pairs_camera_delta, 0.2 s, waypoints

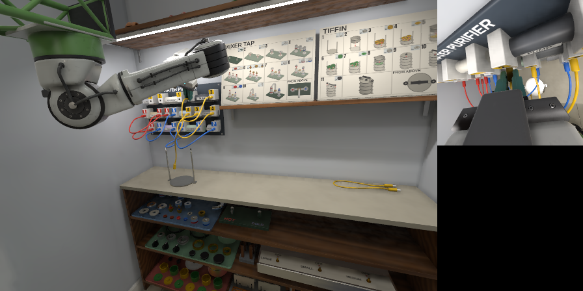R -163 -265 1080, -4 56 82, 89 40 -23, 14. Base. Camera 476, -7 -96 -26

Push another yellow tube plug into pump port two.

position x=+2 y=+0 z=+2 rotation rx=+0.6 ry=+0.4 rz=-0.2 grip=-14 | base forward=+0 left=+0 turn_left=+0.0
